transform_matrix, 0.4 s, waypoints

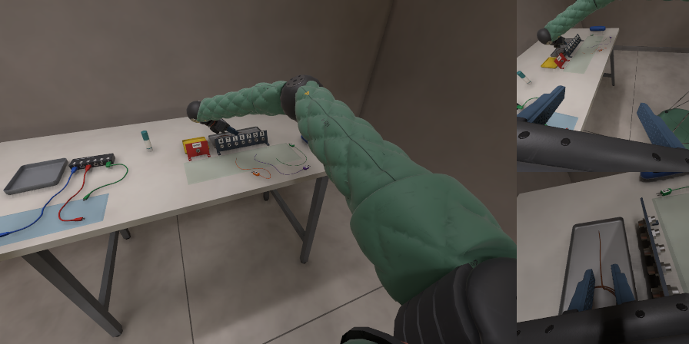R 1035 -420 47, 2 -78 -63, -100 -3 0, 26. L 609 240 299, 16 -86 -49, -95 0 -31, 110. Camera 139 -41 527, 69 -40 -60, -49 -87 1
right matrix: 0.020 -1.000 0.024 1.035 -0.629 -0.031 -0.777 -0.420 0.777 0.000 -0.629 0.047; gripper: 0.026
left matrix: -0.263 -0.952 0.160 0.609 -0.516 -0.001 -0.857 0.240 0.815 -0.308 -0.491 0.299; gripper: 0.110

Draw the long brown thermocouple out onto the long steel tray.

right matrix: 0.019 -1.000 0.025 1.035 -0.630 -0.031 -0.776 -0.418 0.777 -0.001 -0.630 0.051; gripper: 0.032
left matrix: -0.264 -0.951 0.160 0.609 -0.516 -0.001 -0.856 0.240 0.815 -0.309 -0.491 0.299
